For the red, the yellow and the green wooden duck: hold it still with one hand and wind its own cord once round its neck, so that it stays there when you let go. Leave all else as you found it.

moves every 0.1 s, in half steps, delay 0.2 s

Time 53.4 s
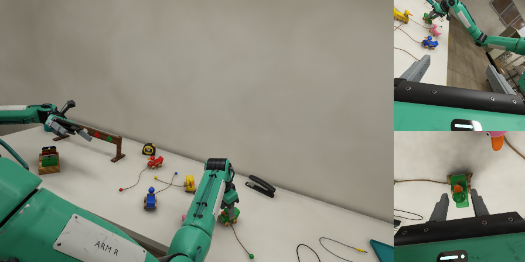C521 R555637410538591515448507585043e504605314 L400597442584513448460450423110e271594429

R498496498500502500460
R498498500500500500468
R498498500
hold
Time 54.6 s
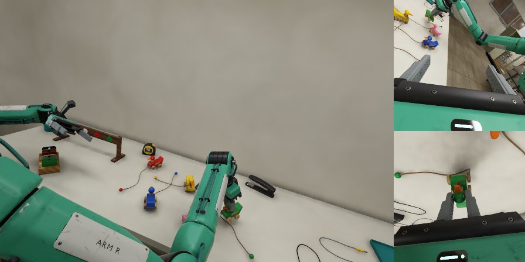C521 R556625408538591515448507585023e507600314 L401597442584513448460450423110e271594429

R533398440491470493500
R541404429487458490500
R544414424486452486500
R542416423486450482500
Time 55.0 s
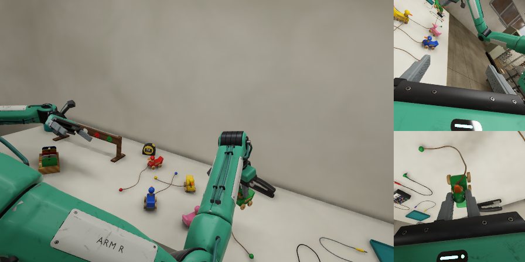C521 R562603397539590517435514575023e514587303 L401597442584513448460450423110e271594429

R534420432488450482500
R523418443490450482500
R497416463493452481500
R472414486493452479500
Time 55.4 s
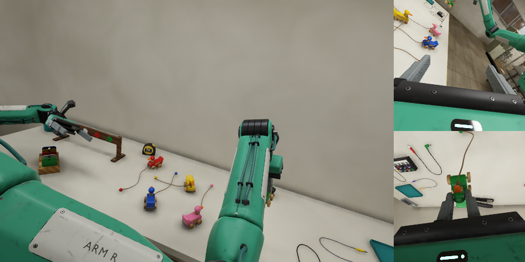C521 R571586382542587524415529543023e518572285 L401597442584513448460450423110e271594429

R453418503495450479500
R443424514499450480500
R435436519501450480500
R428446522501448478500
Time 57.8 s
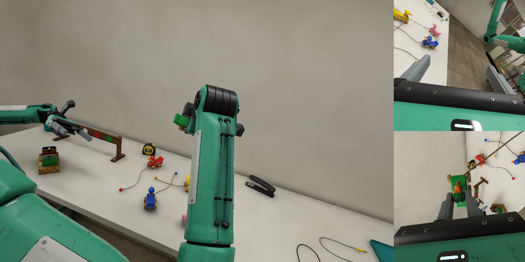C521 R500550402476545586491587452023e511592290 L401597442584513448460450423110e271594429

R409488525522448503500
R409486525521448505500
R407486527521448505500
R405486527521448507500
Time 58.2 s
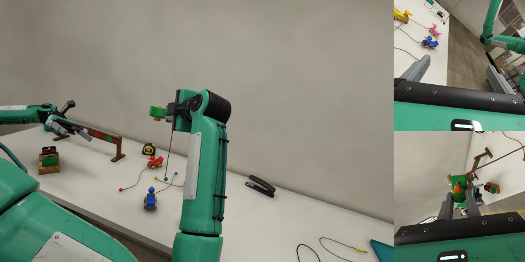C521 R481547408443531576507594466023e509598305 L401597442584513448460450423110e271594429

R401486526521448511500
R397484527518448513500
R397484527516448513500
R399486528514452514500
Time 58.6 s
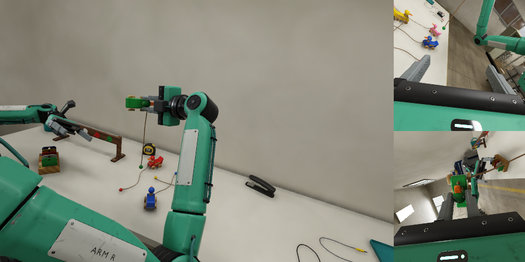C521 R461545414416517552510598485023e501605327 L401597442584513448460450423110e271594429

R403488526512458514500
R410488523510462514500
R418486520508466511500e445502575
R431488518507472509500e453498562
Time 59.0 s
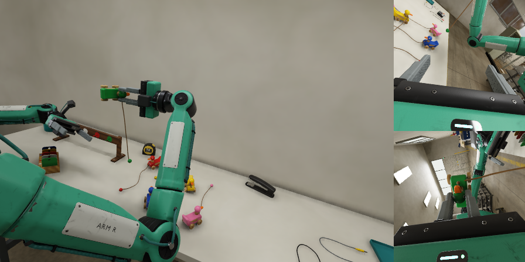C521 R440542421402504520503600498023e488609349 L400597442584513448460450423110e271594429

R441492514505478509500e456498552
R452494511503484508500e462500541
R460492508501488506500 L500498498
R473494506501490504500
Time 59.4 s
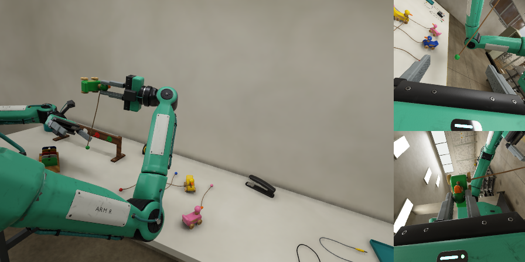C521 R425540425400496500496600502023e479608360 L400597442584513448460450423110e271594429

R481496503502494502500
hold
R498498498
R501498496500500500500
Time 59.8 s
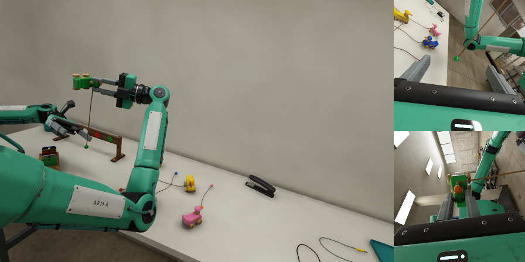C521 R420540427400494493494600503023e475608364 L400597442584513448460450423110e271594429

hold
hold
hold
hold
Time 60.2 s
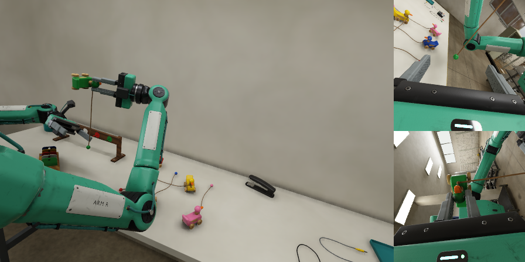C521 R420540427400494493494600502023e475608364 L400597442584513448460450423110e271594429

hold
hold
hold
hold
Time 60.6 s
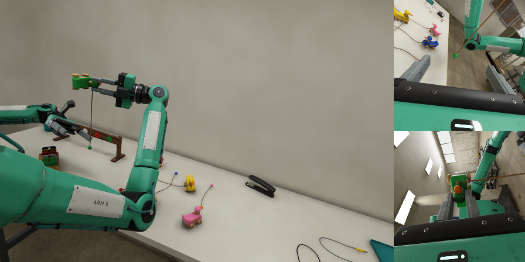C521 R420540427400494493494600502023e475608364 L400597442584513448460450423110e271594429

hold
hold
hold
hold
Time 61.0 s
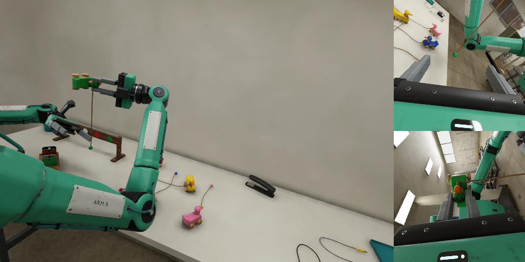C521 R420540427400494493494600502023e475608364 L400597442584513448460450423110e271594429

hold
hold
hold
hold
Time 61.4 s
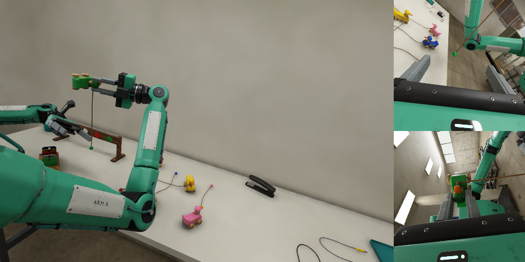C521 R420540427400494493494600502023e475608364 L400597442584513448460450423110e271594429

L514504490
L531510480
L547516470
L558518464500500500479
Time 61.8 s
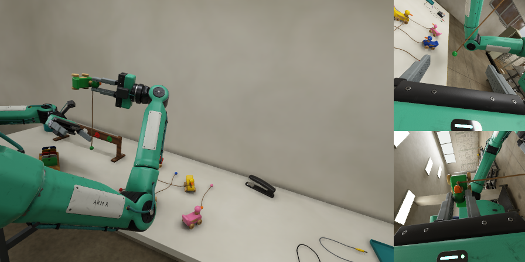C521 R420540427400494493494600502023e475608364 L402598441584513448460450423110e273595429

L567518457
L569516458500500500460
L558512464500500500476
L545508470502498500493
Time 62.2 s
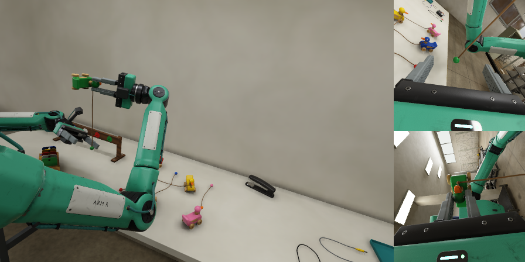C521 R420540427400494493494600502023e475608364 L417602432584513447460450423069e283599430

L531504478
L518502485500500500500
L509500491
hold
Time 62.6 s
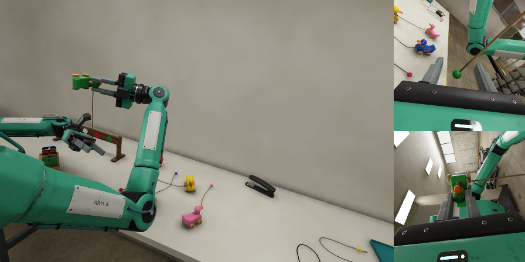C521 R420540427400494493494600503023e475608364 L425604428584513448460451423062e289601430

hold
L498498500500500500460
L498498498500500500460
L498498498500500500460
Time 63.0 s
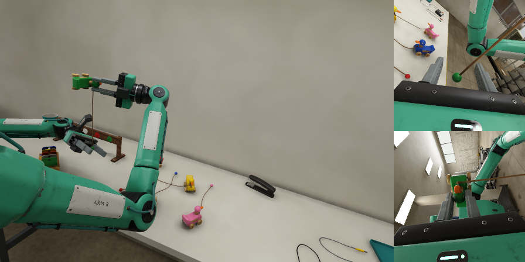C521 R420540427400494493494600502023e475608364 L426604427584513448460450423060e290601430

L498498498500500500473
hold
hold
hold
